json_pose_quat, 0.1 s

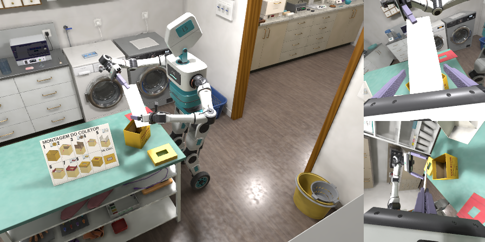R 508 -19 349, -30 77 -56, 20 -53 -83, 2. L 501 185 233, 15 -89 -43, -98 -6 -21, 128. Base. Camera 1027 1618 1348, -40 -68 -61, -86 50 1
{"right": {"position": [0.508, -0.019, 0.349], "rotation": [0.458, -0.869, -0.164, 0.089], "gripper": 0.002}, "left": {"position": [0.501, 0.185, 0.233], "rotation": [0.295, 0.576, -0.620, 0.443], "gripper": 0.128}, "base": [0.000, 0.000, 0.000]}

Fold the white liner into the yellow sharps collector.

{"right": {"position": [0.507, -0.020, 0.349], "rotation": [0.459, -0.868, -0.164, 0.087], "gripper": 0.000}, "left": {"position": [0.499, 0.191, 0.242], "rotation": [0.297, 0.577, -0.619, 0.442]}}
